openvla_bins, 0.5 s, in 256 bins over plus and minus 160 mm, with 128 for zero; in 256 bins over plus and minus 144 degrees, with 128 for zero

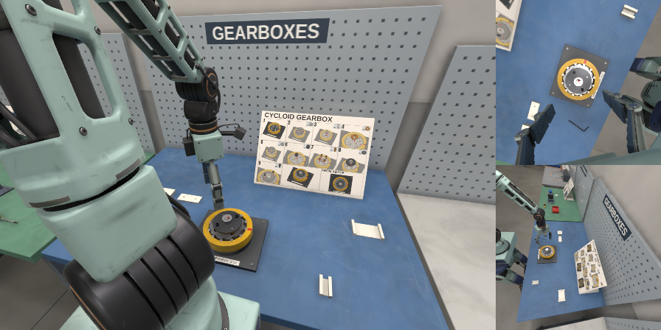R -93 71 612, 3 84 54, 34 50 -79, 108. Base. Camera 584, -3 -84 -54

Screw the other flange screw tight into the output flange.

128 119 125 128 128 128 255 128 128 128
